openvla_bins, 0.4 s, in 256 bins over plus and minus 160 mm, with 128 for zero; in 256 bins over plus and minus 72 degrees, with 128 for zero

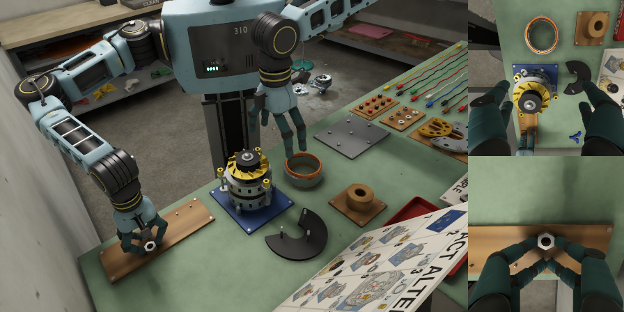R -205 195 705, 8 75 65, -81 43 -40, 23, tips 18 -19 130, 19 20 131, -19 8 126, -19 -6 125. L 93 -45 668, 10 75 65, 58 49 -65, 108, tips 19 62 131, 19 -62 132, -19 -62 132, -19 62 131. Base. Camera 611, -9 -76 -65

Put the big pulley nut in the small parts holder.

131 85 94 128 128 128 72 128 126 129 128 129 128 128 137 131 128 117 132 101 130 133 128 127 127 248 128 128 128 128 128 128 128 128 128 128 128 128 128 128 128
